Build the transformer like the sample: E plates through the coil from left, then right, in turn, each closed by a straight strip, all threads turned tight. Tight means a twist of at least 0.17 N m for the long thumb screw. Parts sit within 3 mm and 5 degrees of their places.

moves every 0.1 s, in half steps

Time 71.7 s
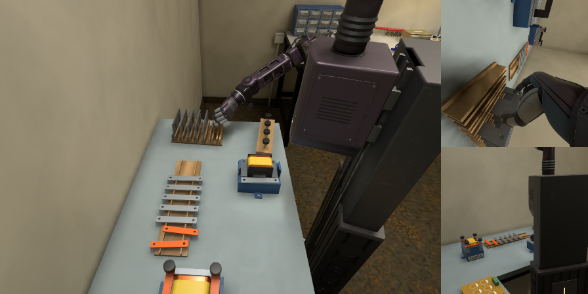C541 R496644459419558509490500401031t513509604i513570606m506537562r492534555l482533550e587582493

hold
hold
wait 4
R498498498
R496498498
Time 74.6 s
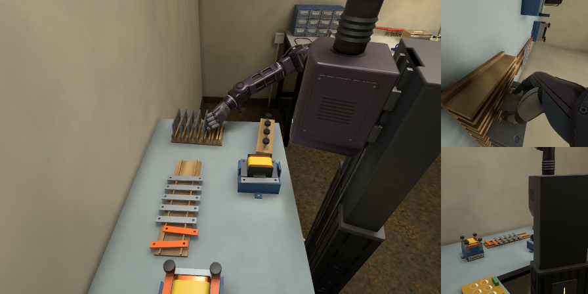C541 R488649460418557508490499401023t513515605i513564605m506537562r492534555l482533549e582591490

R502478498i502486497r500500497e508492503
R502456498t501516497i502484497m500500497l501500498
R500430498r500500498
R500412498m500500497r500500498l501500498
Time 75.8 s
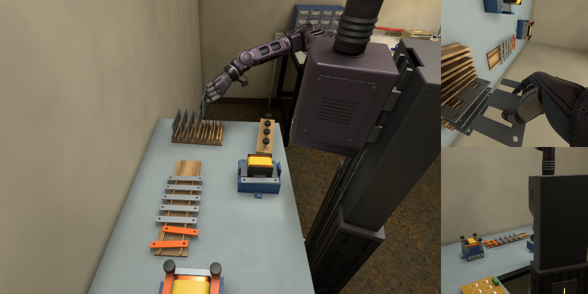C541 R489618460419557508490499401022t514516605i514563605m506537553r492535548l482533543e587574495

hold
B500501504
Rr500501499l500501500 B500504518
B499508536
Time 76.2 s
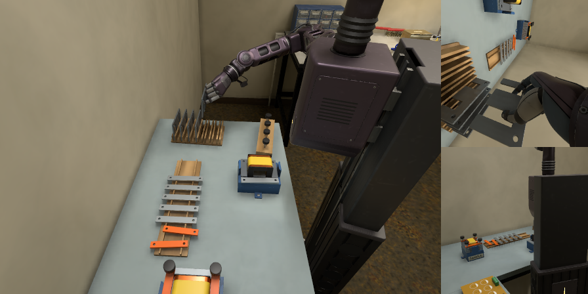C541 R488618459418557507490499400022t514516605i514563605m506538553r491535548l482534543e584574494

B498511552
B497513562
B497514565
B498513561
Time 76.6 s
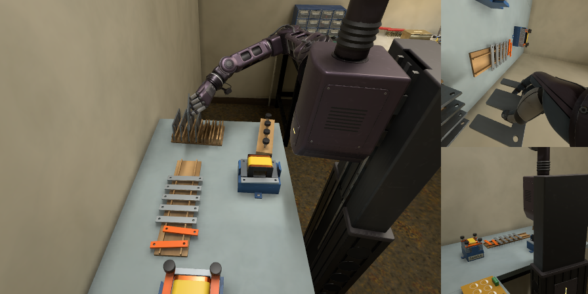C541 R473618436418557493508499400022t514516605i514563605m506538553r491536547l482535543e564574488

B499511550
B499507534
B499503515
hold
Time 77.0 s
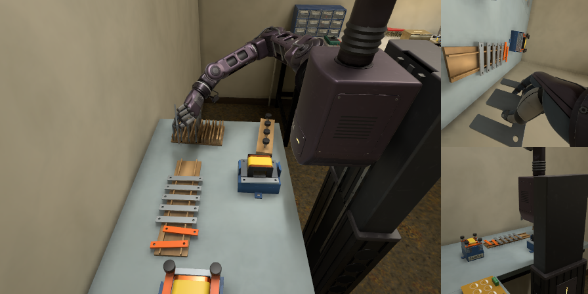C541 R467618421420558484519499402022t514516605i514563605m506538553r491536547l482535543e551574483

hold
hold
hold
hold
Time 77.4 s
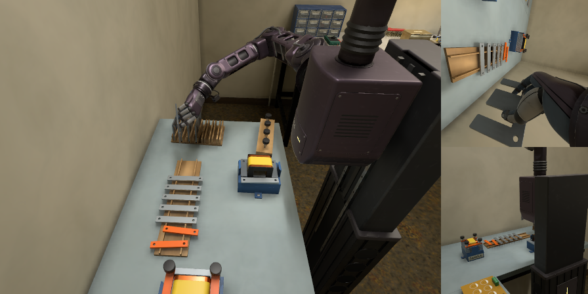C541 R467618422420557485518499402022t514516605i514563605m506538553r491536547l482535543e552574483

hold
hold
R518500483502490488500
R535502466507478475500
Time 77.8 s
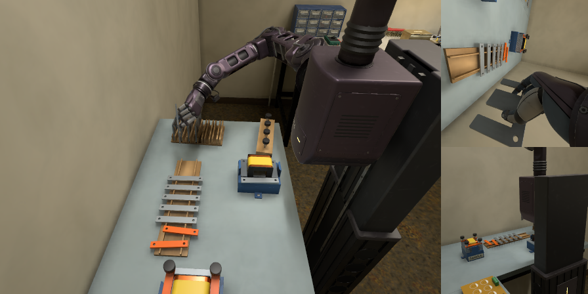C541 R468618421421559483520499402022t514516605i514563605m506538553r491536547l482535543e551574483

R555504445511466461500
R565506435517458454500
R572508430522454451500
R572508430528454450500
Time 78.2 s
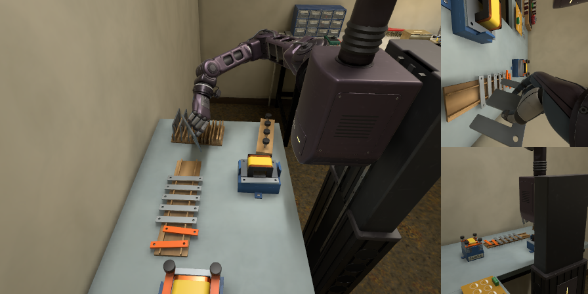C541 R481621410447581473545499411022t514516605i514563605m506538553r491536547l482535543e543577481

R575508427531452453500
R575508425535452454500e396522449
R576510423537452458500e384500437
R574510422540454461500e376482423
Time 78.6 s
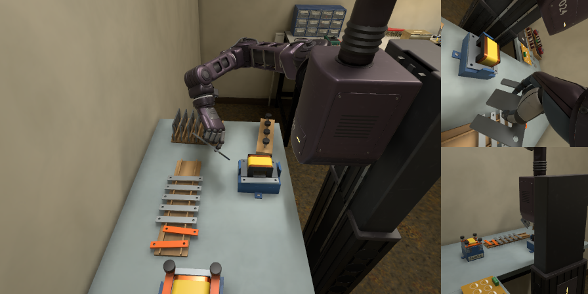C541 R495623398479596480568500427022t514516605i514563605m506538553r491536547l482535543e523580471

R576510423543454466500e372468404
R578510423547454468500e371458378
R578512421548454473500e376448350
R578512421549454477500e391446324
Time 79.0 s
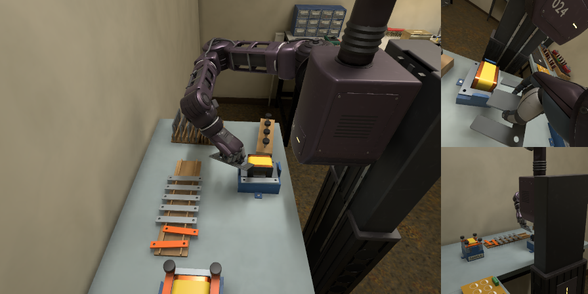C541 R512626382506599512589500455022t513516604i514563605m506538553r491536547l482535543e497573448

R582514420550454481500e413450294
R582514422552454483500e444472284
R574520435547460489500e477508310
R562526451538468493500e502538354
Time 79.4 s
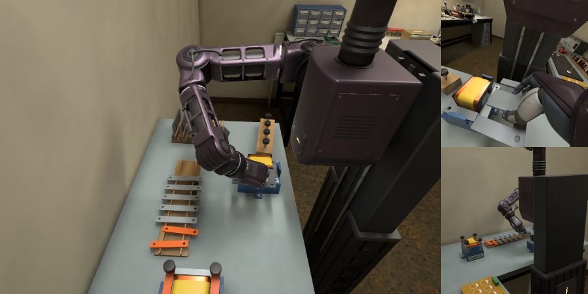C541 R527629369507588548599500484022t512516604i513563605m506538553r491536547l482535543e485567408

R542548484523480496500
R522566512511490498500
R510568534e509558518
R505554538e506546534
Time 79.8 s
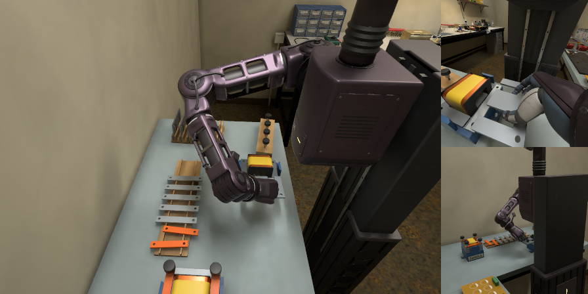C541 R533640369504581558600500494022t512516604i513563605m506538553r491536547l482535543e487578399

R503530527t504516497i501485497e503524527
Re502508511
hold
hold
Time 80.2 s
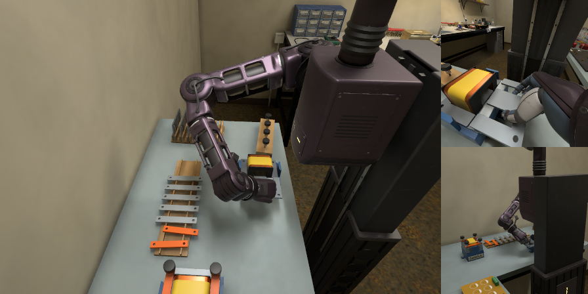C541 R533644373504582557600500494022t514516605i513563605m506538553r491536547l482535543e488582402

hold
hold
Rt500516497
hold
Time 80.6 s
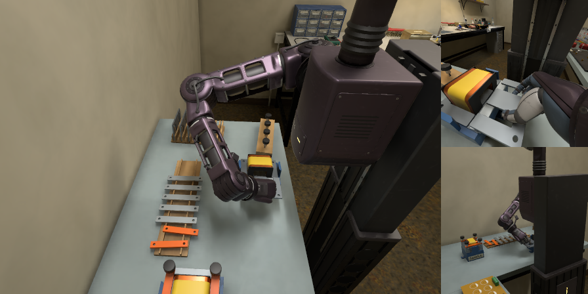C541 R533644373504582557600500494022t514516605i513563605m506538553r491536547l482535543e488582402

hold
hold
hold
R502500498
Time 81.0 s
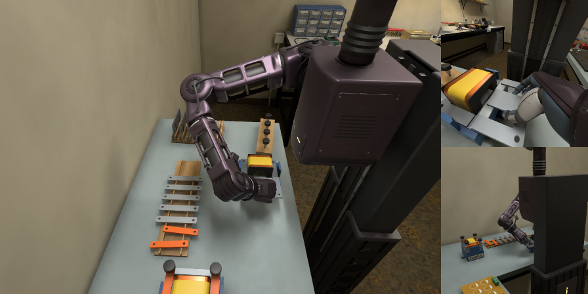C541 R533644373504582557600500494022t512516605i513563605m506538553r491536547l482535543e488582402

hold
hold
R502498500t503516497
hold
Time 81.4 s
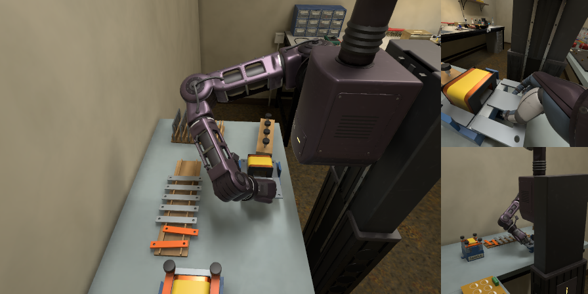C541 R533644373504582557600500494022t512516605i513563605m506538553r491536547l482535543e488582402

hold
R502500511502502502500
R502500523e496486511
R502500533502502500500e493474513
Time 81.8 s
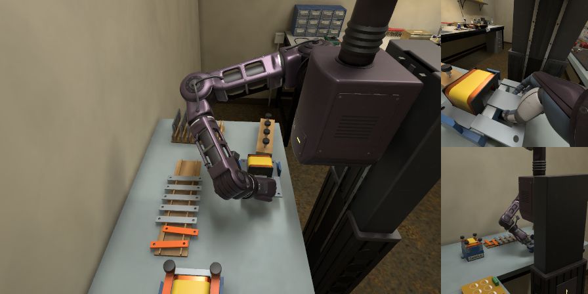C541 R533645375504581558600501493022t513516605i513563605m506538553r491536547l482535543e487581404

R503498535e493472517
R503498537
R505500538t501512498i501488498
R503500527t500504499i500496499
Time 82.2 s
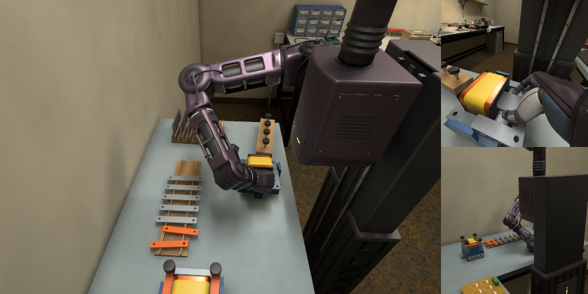C541 R534645383504581558600500493022t513516605i513563605m506538553r491536547l482535543e486577409

Rt500499500i500501500
Rt500497500i500503500
Rt501495500i501505500
Rt500495500i500504500m500499504r500499504l500500502
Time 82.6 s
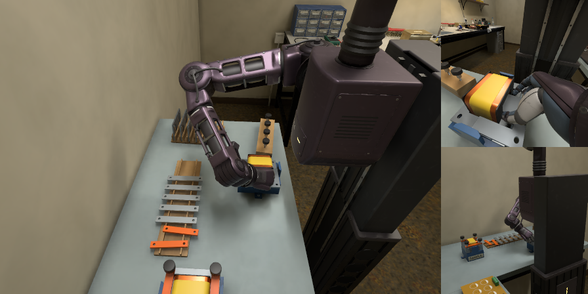C541 R534645385504581558600500493027t513513605i513567605m506538553r491536547l482535543e486577410

Rm500500505r500499503l500499503
Rt500499500m500500505r500498505l501498505
Rm500500505r500500503l500499503
Rr500500503l500500502
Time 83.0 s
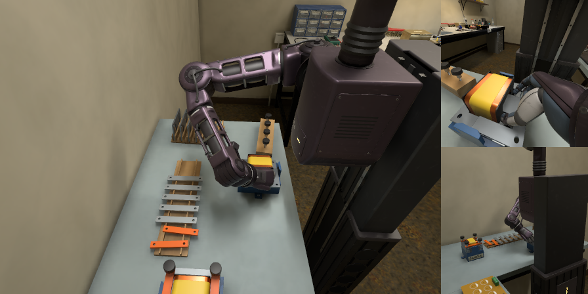C541 R534645385504581558600500493030t513510605i513569605m506537559r491534552l482533547e486577410

Rm499499503l500500501
Rr500500502l501500501
R502498498m500500501l501500501
R503486496500498502500l500500501
R502476492498496502500r500499501
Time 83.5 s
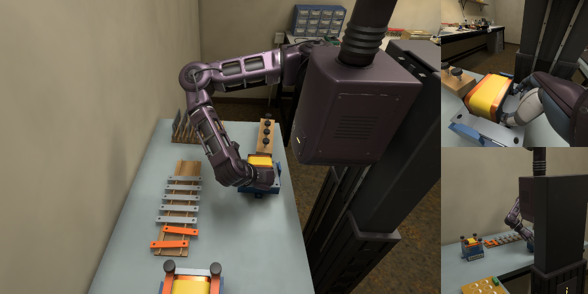C541 R534644384504581558600501493030t513510605i513569605m505537562r491535555l482533549e486576410

R501476476e496478477
R500486459l501500501e497486463
R499496443e504516458
R498504436e509540465
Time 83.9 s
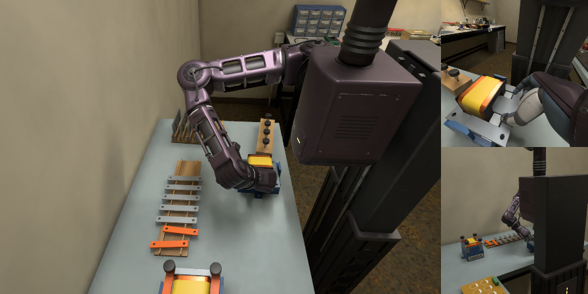C541 R533641378502582557600501495030t513510605i513569605m505537562r492534555l482533550e486575404

R498514449e512544472
R500524469
R501526494
R502522513
